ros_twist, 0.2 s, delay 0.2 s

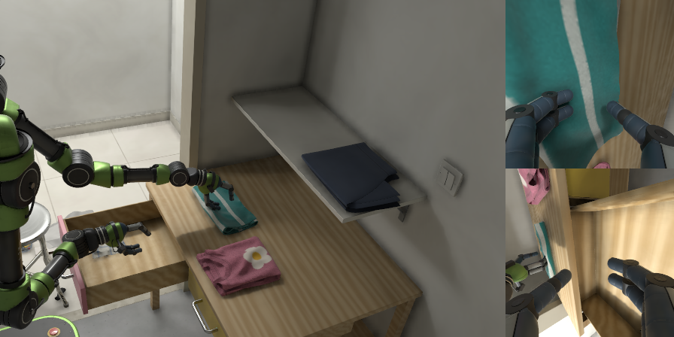R 474 -7 768, 82 4 -57, -57 -3 -82, 47, tips 0 -33 146, 12 32 147, -12 32 147. L 824 65 789, 53 -11 -84, 81 -22 54, 43, tips 0 31 145, 12 -30 146, -12 -29 146. Base. Camera 53 -1356 2104, 43 69 -58, 88 -46 10

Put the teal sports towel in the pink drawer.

right_twist: {linear: {x: 0.000, y: 0.000, z: 0.000}, angular: {x: 0.00, y: 0.00, z: 0.00}}
right_gripper: {position: 0.048}
right_thumb: {thumb_x: 0.000, thumb_y: 0.000, thumb_z: 0.000}
right_index: {index_x: 0.000, index_y: 0.000, index_z: 0.000}
right_middle: {middle_x: 0.000, middle_y: 0.000, middle_z: 0.000}
left_twist: {linear: {x: -0.047, y: 0.003, z: -0.002}, angular: {x: 0.02, y: -0.04, z: -0.03}}
left_gripper: {position: 0.048}
left_thumb: {thumb_x: 0.000, thumb_y: 0.000, thumb_z: 0.000}
left_index: {index_x: 0.000, index_y: -0.004, index_z: 0.005}
left_middle: {middle_x: 0.000, middle_y: -0.006, middle_z: 0.000}
cmd_vel: {linear: {x: 0.000, y: 0.000}, angular: {z: 0.00}}
